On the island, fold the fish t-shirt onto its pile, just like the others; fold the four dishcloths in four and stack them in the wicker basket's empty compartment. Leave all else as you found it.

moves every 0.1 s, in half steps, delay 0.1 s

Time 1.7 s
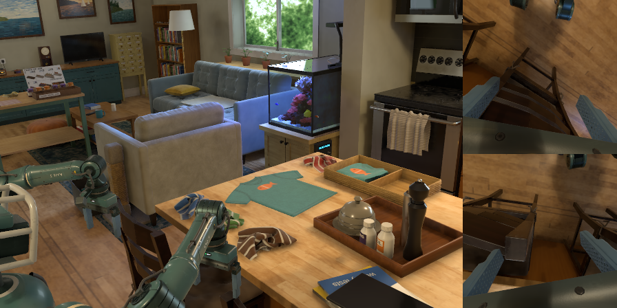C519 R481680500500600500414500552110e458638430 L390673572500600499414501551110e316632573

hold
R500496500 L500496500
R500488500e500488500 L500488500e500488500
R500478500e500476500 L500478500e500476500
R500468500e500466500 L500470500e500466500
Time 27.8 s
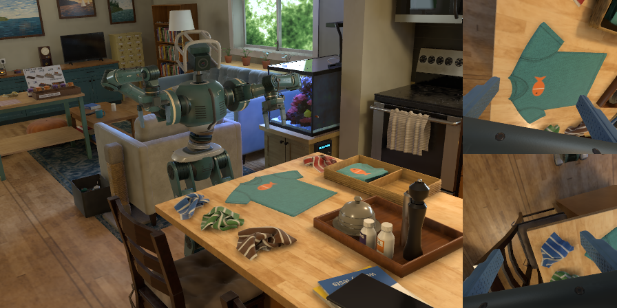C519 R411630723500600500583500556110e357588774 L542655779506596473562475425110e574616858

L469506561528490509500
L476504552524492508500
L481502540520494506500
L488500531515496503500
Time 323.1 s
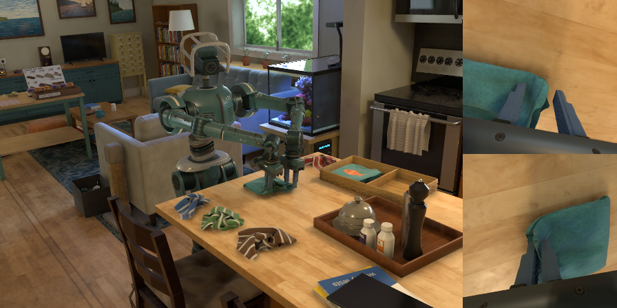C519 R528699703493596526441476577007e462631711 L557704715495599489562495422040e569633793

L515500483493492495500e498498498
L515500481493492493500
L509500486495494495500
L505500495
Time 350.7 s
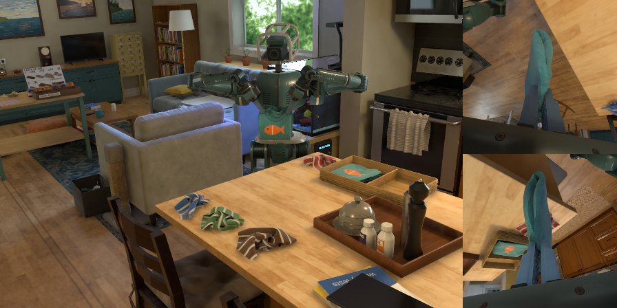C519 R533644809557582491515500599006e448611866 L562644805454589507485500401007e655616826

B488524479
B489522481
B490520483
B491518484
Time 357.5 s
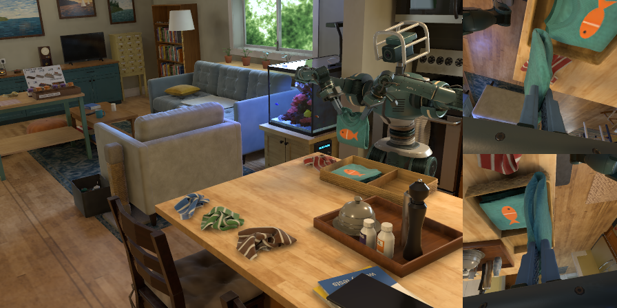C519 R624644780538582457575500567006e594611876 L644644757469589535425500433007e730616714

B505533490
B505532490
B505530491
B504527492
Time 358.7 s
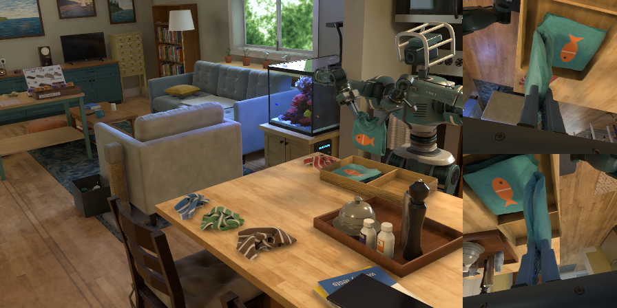C519 R637644759535582455579500561006e613611858 L656644736472589537421500439007e738616688

hold
hold
hold
hold
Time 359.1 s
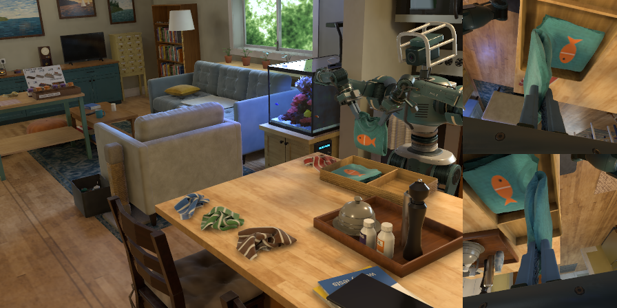C519 R638644759535582455579500561006e613611857 L656644735472589537421500439007e738616687

hold
hold
hold
hold
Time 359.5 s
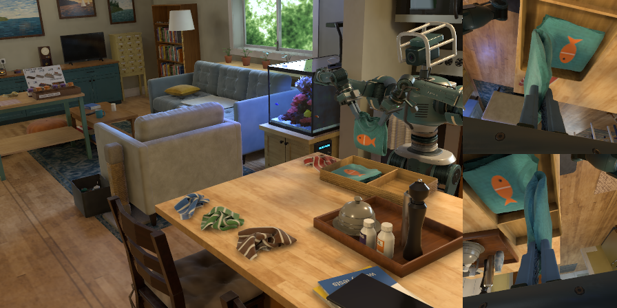C519 R638644759535582455579500561006e613611857 L656644735472589537421500439007e738616687

hold
hold
hold
hold
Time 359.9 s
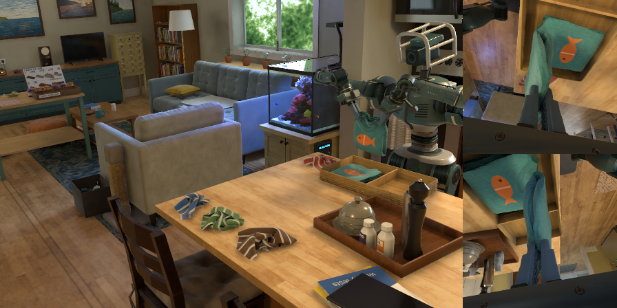C519 R638644759535582455579500561006e613611857 L656644735472589537421500439007e738616687

hold
hold
hold
hold
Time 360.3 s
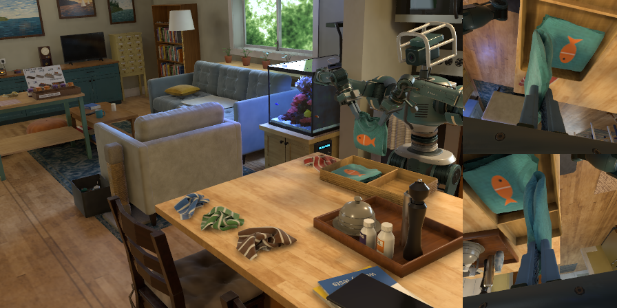C519 R638644759535582455579500561006e613611857 L656644735472589537421500439007e738616687

hold
hold
hold
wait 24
R484502489 L484504489
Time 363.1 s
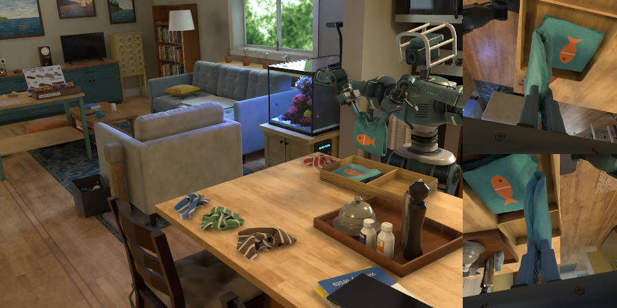C519 R638644759535582455579500561006e613611857 L656644735472589537421500439007e738616687

R469506478 L469506478
R462508473 L462508473
R462506473500500500500 L464508472
R462506473 L464508474
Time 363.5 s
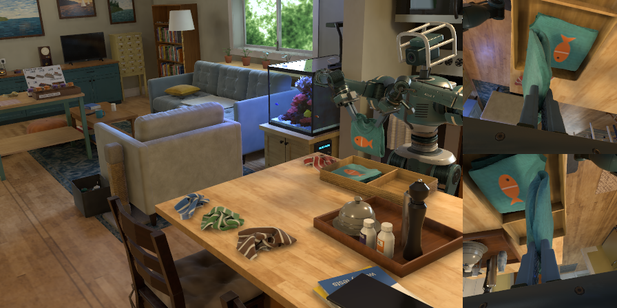C519 R631645754535582455579500561006e612613852 L649645730472589537421500439007e733617689

R464506472 L464506474500498500500
R462508473500500500500e500500471 L462506475
R464506472 L462508475
R464506474 L464508474
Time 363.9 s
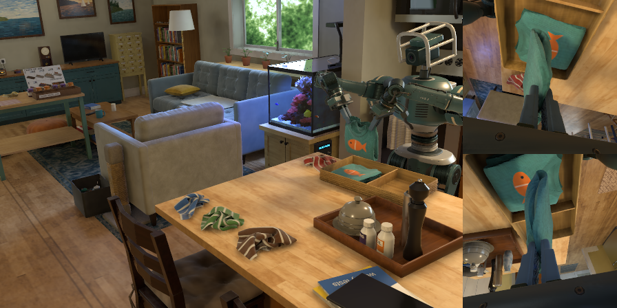C519 R623647748536582455579499562006e612614845 L641647724472588537421501438007e727618691

R464506474498500500500 L466508472e476496513
R462506473 L464508474e474500513
R464506472500500500500 L462506475e471502516
R464508472 L464508474
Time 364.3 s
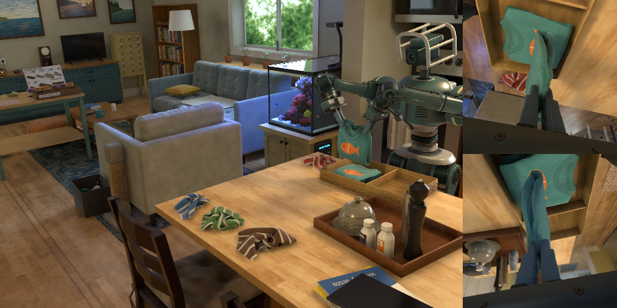C519 R614648742536582455578500562006e613615838 L633649719472588537421500438007e720619694

R462508475500500500500 L464506474
R462506475 L464508474500498500500
R467506476 L467508476
R480504483 L479506486
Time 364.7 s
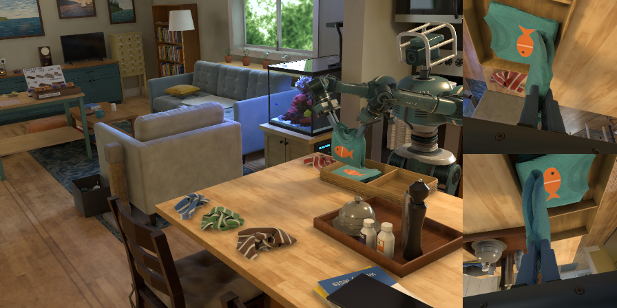C519 R606650737536582455578500562006e614618829 L625650713471588537422500438007e713620699

L493502495
hold
hold
hold
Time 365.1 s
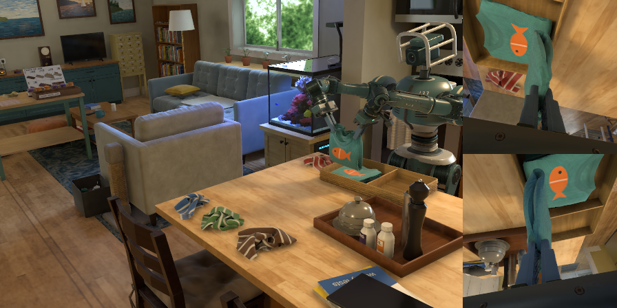C519 R605650735536582455578500562006e615618828 L624650712471588537422500438007e712620699

hold
R500498500 L500498500
hold
R500498498
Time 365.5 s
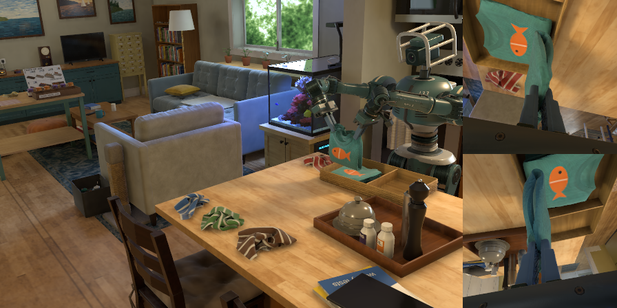C519 R605650735536582455578500562006e615618828 L624650711471588536422500437007e712620699

L500500498
hold
hold
hold
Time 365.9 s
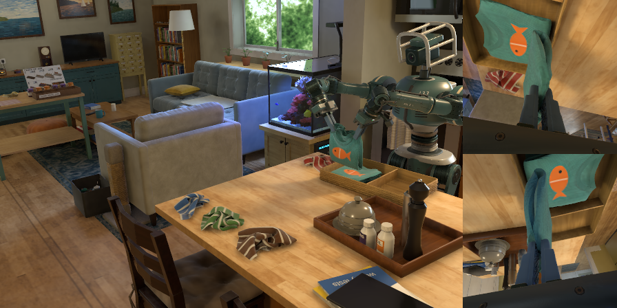C519 R605650735536582455578500562006e615618827 L624650711471588537422500437007e712620699

hold
hold
hold
hold
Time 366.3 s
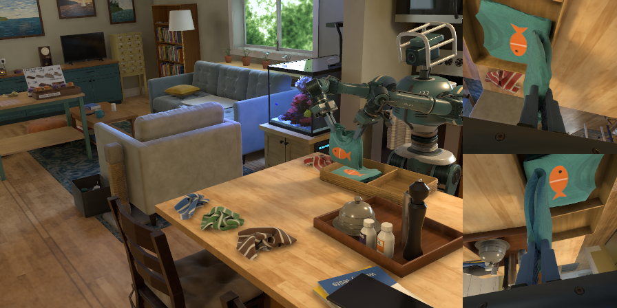C519 R605650735536582455578500562006e615618827 L623650711471588537422500437007e712620699

hold
hold
hold
hold
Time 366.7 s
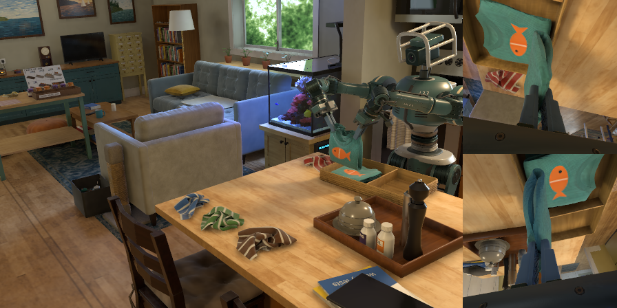C519 R605650735536582455578500562006e615618827 L623650711471588537422500437007e712620699

hold
hold
hold
hold
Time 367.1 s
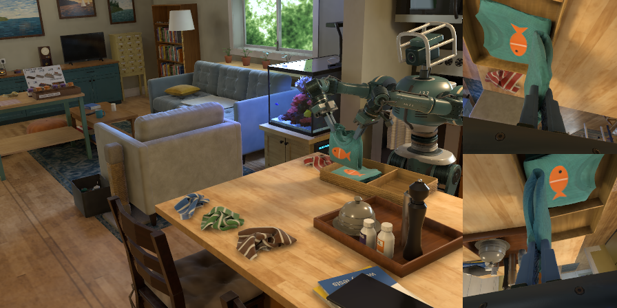C519 R605650735536582455578500562006e615618827 L623650711471588537422500437007e712620699

hold
hold
hold
hold
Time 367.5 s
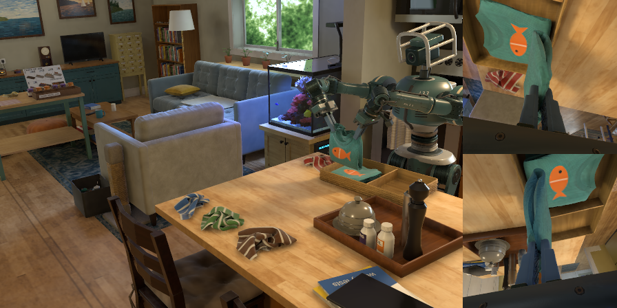C519 R605650735536582455578500562006e615618827 L623650711471588537422500437007e712620699

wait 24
R493510497 L495510497
R489522494 L491522494
R486528491e504506487 L486528493
R486526491 L486528493
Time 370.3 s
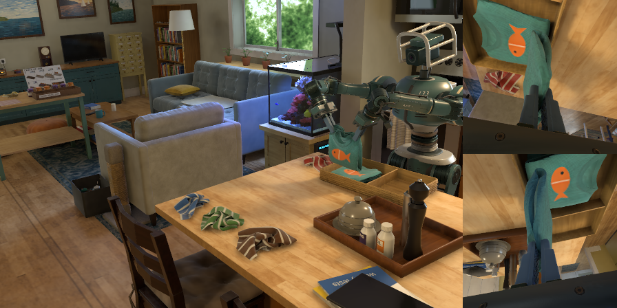C519 R603653734536582455578500562006e615619825 L622653710471588537422500438007e710622700

R493526495498500502500 L495528495498500502500
R500530500496500503500 L500530500497500505500
R500532502496500503500 L502530502497500505500
R503530504497500505500 L502530502497500505500e516506487
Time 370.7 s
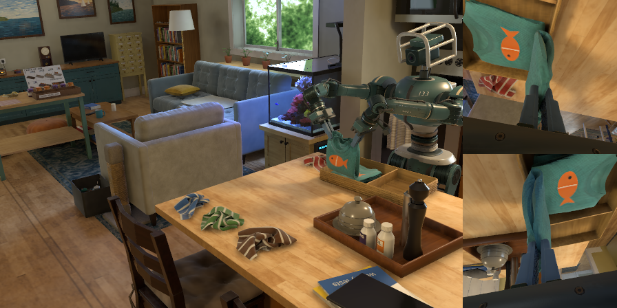C519 R602659733535582454578502562006e614622826 L621660710469588535422498437007e711625699

R509522506495500507500 L509522506495500505500e525502483
R515514513496500509500 L516512511493500507500
R520512517494500509500 L519508515494500509500
R519510515494500511500 L519508515494500511500
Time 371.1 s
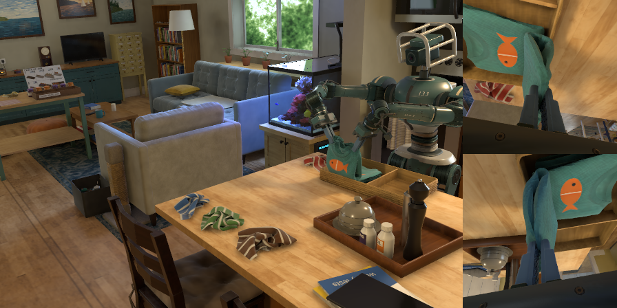C519 R604664735530582451578509563006e612623834 L623665711465588532422492437007e718626694

R517512515494502511500 L519510515492502510500
R517510515494502509500 L519510515492502510500
R519514515494500509500 L520512517492500510500
R519516515492500512500e497494535 L522516516492500510500
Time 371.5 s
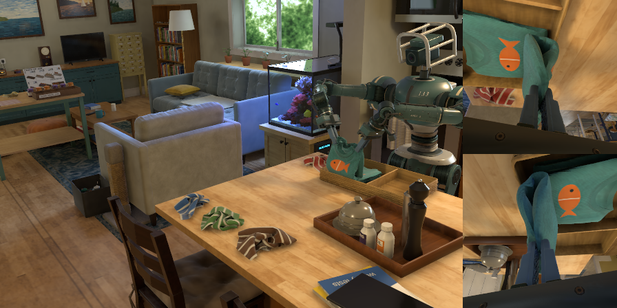C519 R609667739523582447577518561006e611623842 L628667715458587527423482439007e725627690

R522518516492500512500 L521518514492502512500
R520518517492502512500 L521518514492502512500
R520522517494502511500 L522518516492500510500
R520520517494500511500 L522516516492500510500
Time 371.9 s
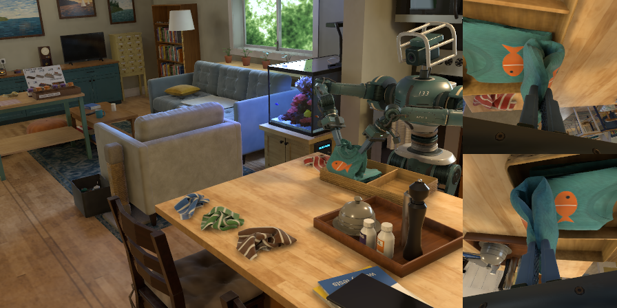C519 R613671742516580442575528559006e610623849 L632671718451585521425472441007e732628687

R520518517492500512500 L521516514492502512500
R519516515492502510500 L519516515494502509500
R512510510495502507500 L512510510495500505500
hold
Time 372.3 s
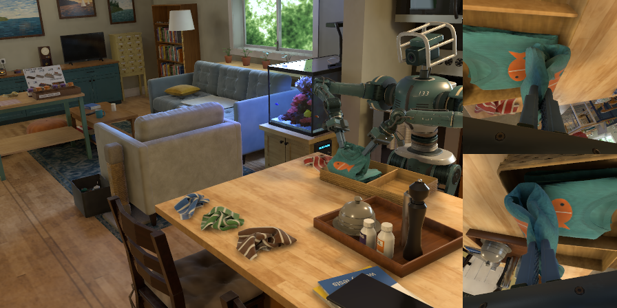C519 R618675745509578438573537557006e610623854 L637675722445582517427463443007e736630686

hold
hold
hold
hold
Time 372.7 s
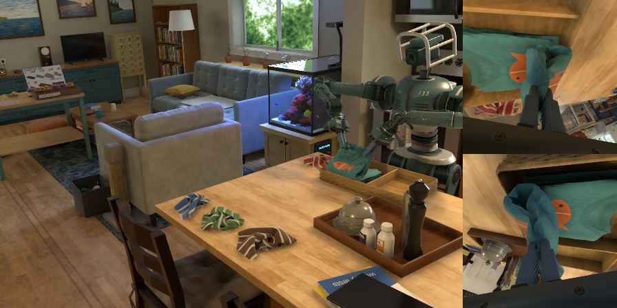C519 R618675746509578438573538557006e610623854 L637675722445582516427463443007e736629686

hold
R509508504499500504500 L507506507497500505500
R516514511496500509500 L517512513493500507500e519496494
R519514515494502511500 L521514514492500510500
R519514515494502509500 L519514515492500510500
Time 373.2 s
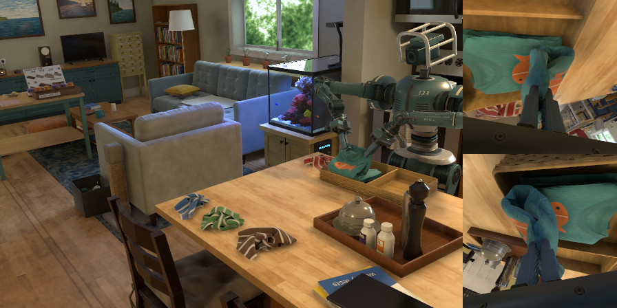C519 R621677748504576436571543556006e610622856 L640677724441580513429457444007e739629685

R517516515494500509500 L519516515493500507500
R517516515494500511500 L519514513493498507500
R519514515494502511500 L519514515493498507500
R517514515496502511500 L519514515491500508500
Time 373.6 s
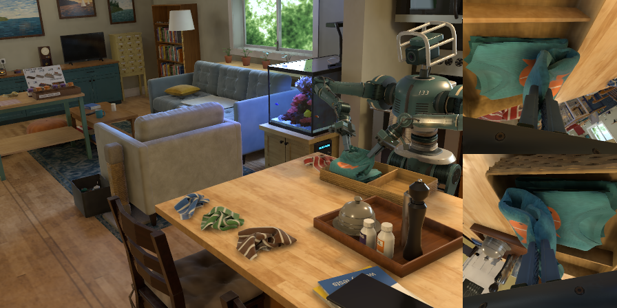C519 R625680751498573432568551553006e611624860 L644680727437577508432450446007e742631684

R515518513496502511500e501504506 L519516513491500508500
R512518510496502509500e501500504 L516518511491498508500e508510498
R512516510496502509500e499516506 L514516509491498508500
R513516512494502511500 L514514509491498508500
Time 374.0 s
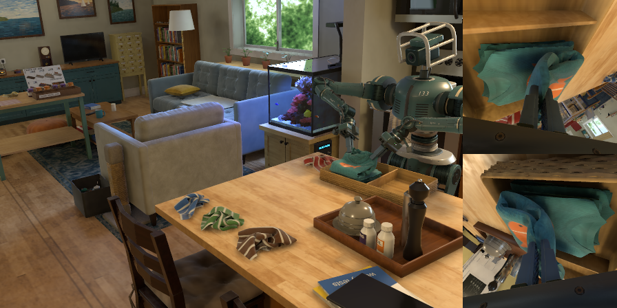C519 R629684753492571430564557551006e611626861 L648684729432573503436442450007e744634684

R513518512494502511500 L514518511491498508500
R514518509494504511500 L514518511491498508500
R514518509494504511500 L514518509491500508500
R512516510496502511500 L514516509493500507500
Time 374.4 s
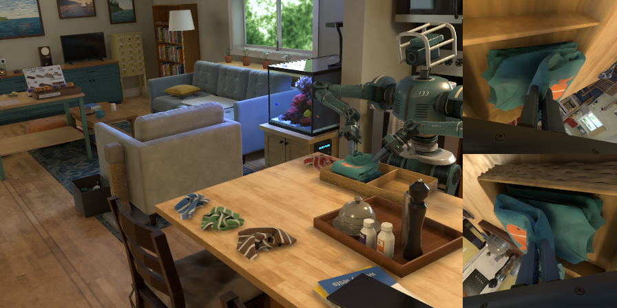C519 R632688756485567427560565547006e610632862 L651688732428569497440435453007e745639684

L509508506497498505500
R502502502 L502502502
hold
hold
hold
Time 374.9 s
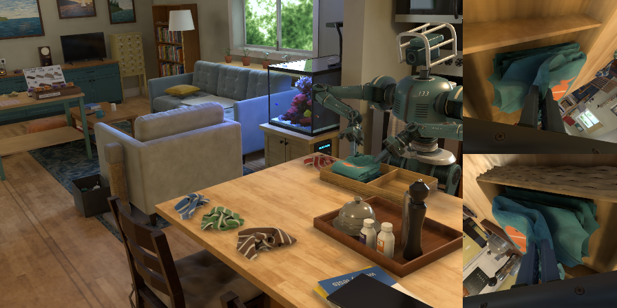C519 R633689757483566427558566547006e610633862 L652689733426568496442433454007e745641684

R500500500498500500500
R500504500498500502500 L502504500498500502500
R503512504497500505500 L504510501495500505500
R505516505495500507500 L507514503493500507500
R505516505493502507500 L505516505495500507500
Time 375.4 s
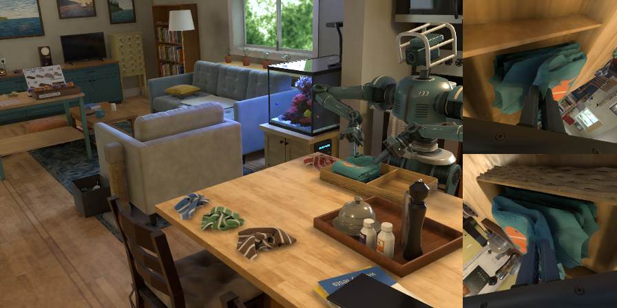C519 R633691757482564426557569545006e610636863 L652691733425566494443431456007e746643684

R505516503493500507500 L505516503495500507500
R505516503493500507500 L507516503493500507500
R503512504 L507512503
R500504502498500502500 L502506502498500502500
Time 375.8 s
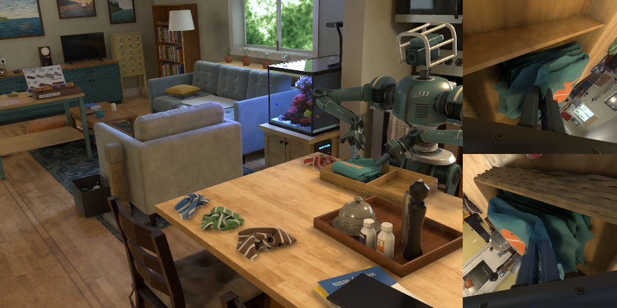C519 R635694758478560423553574542006e611641863 L654694734421561492447426459007e747647684

hold
L500500500
hold
R500502500500500500518 L500500500500500500517
L500500500
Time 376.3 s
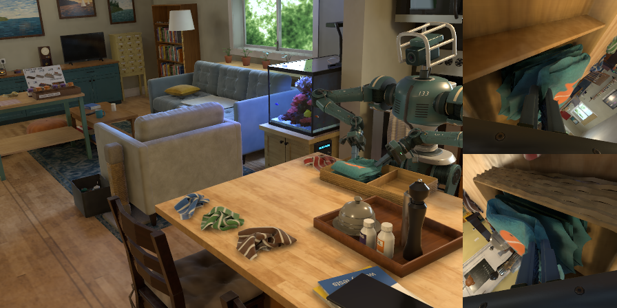C519 R635694758478559422553574542006e611642863 L654695734421561492447426459007e747648685

R500500500
hold
hold
hold
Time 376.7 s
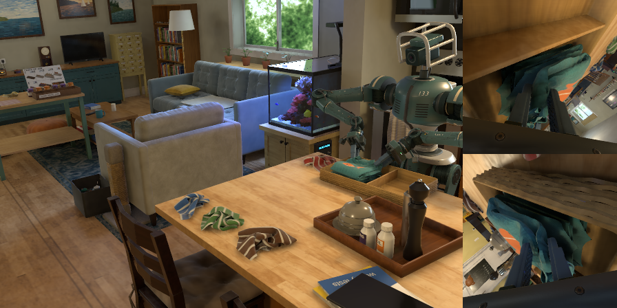C519 R635694758478559422553574542024e611642863 L654695734421561492447426459024e747648685

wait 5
R502500502
hold
hold
hold
R501500506 L506500501
R504500511 L513500502
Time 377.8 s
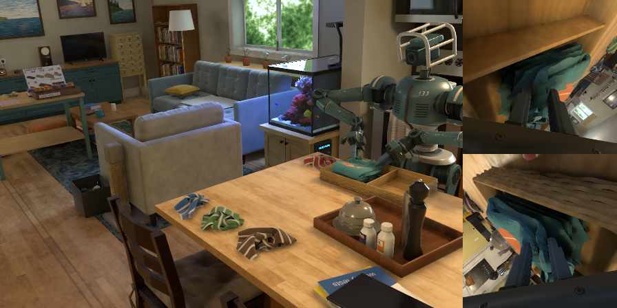C519 R635694758478559422553574542024e611642864 L654695734421561492447426459024e747648684

R507502515 L517500503
R507500515 L518500500
R507496517502500500500 L520496500
R508494521502500498500 L523492502502500498500e516488497
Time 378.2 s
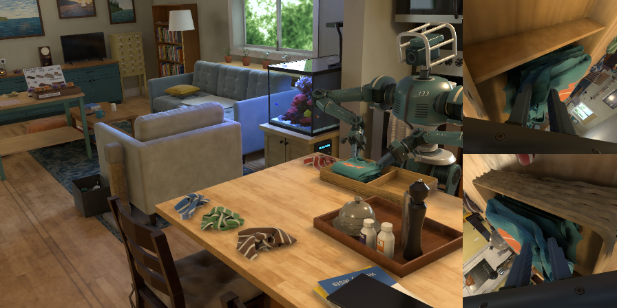C519 R636694762478559423553574542024e612642867 L658694734421561492447426459024e751648684

R509492523503500495500 L525492501503500495500e516482497
R509490523 L525490501503500495500
R505486517506502497500 L518486500503498493500
R505482513511504494500 L512482500504496489500
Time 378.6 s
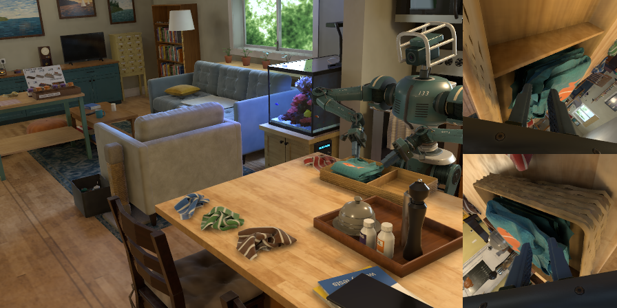C519 R638692767479562424555572543024e612639871 L663692735423563493445428457024e754644683

R502480510511506494500 L510482500504496487500
R504480509511504494500e496468493 L510480500504496489500
R504480509511504494500 L510480500504498489500
R504480509511504496500 L512482498504498487500
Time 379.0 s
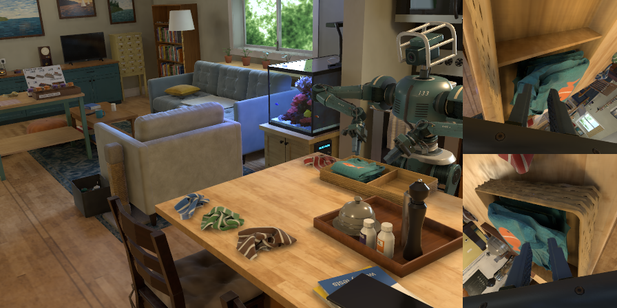C519 R639688769480569430559565547024e612632870 L665688735429570493441435453024e753638683

R502482510511504496500 L512482498504496487500
R502482510511504494500 L510480500502496489500
R502488508 L506488501
hold
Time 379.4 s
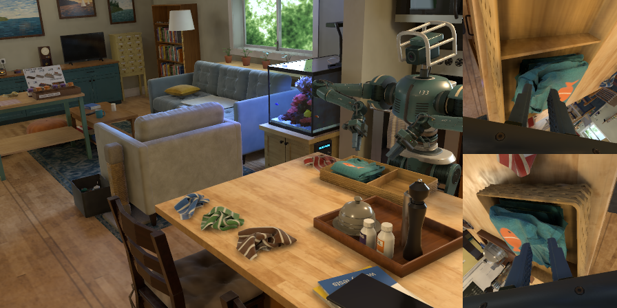C519 R639684771480575436563559550024e612628869 L668684735435576493436441450024e752634683

R500500500
hold
R500498500502502500507 L498498500502498498500
R495492505505514495500 L496488501505488493500
R490486510508524490500 L494480499506478489500
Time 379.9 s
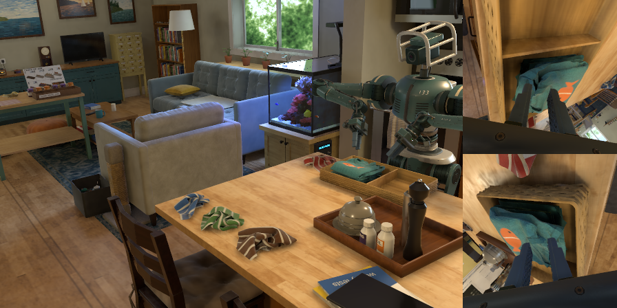C519 R639683771480576438565558550029e612627868 L668683735437577492436442449024e750633683

R486482513510530490500 L494476499507474486500
R486482513510530490500 L494474499507474486500
R488480511510530488500e502472481 L494476499507474486500
R488482513512530487500 L492476502507474486500e461472510
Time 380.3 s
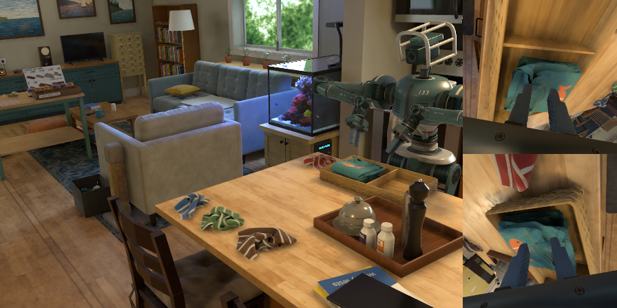C519 R636679774474582449579549537031e612622864 L666677734447583485443451434024e741628685

R488482513512528489500 L494476499507474486500
R488480513510530490500 L494474499507474486500
R488482513510530490500 L494476501507474486500
R490482512512530489500 L494476501507474486500
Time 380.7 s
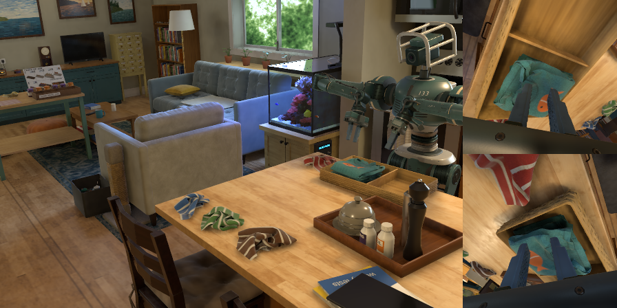C519 R633675777471588463590539521031e612618861 L665672734459589480453461421024e733623688

R490480512512530487500 L494474501507474486500
R489482514510530488500 L494474501507474486500
R484490513506528489500 L491478506508474490500
R478500514504526489500 L485480509511472492500
